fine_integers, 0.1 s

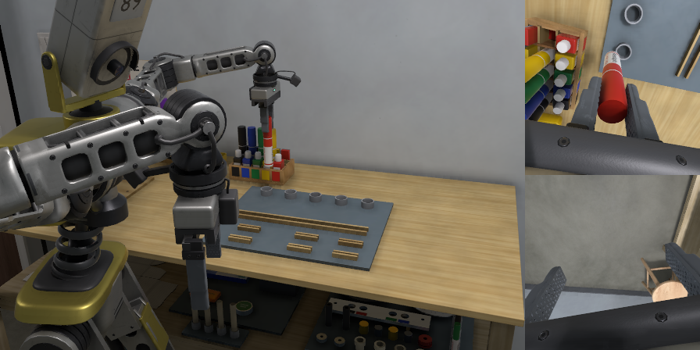R 301 -364 1127, 0 0 -100, 0 100 0, 110. L 333 555 1032, 1 0 -100, -30 -95 0, 26. Base. Camera 423 -987 1524, -7 92 -38, 100 6 -4
30116,-36407,112740,-1,31413,2,11000,33300,55460,103206,31023,-4842,126,2577,0,0,0

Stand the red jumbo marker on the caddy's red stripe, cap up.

30136,-36391,112741,-1,31414,3,11000,34819,59921,105358,31077,-4974,22,1684,-19,0,4
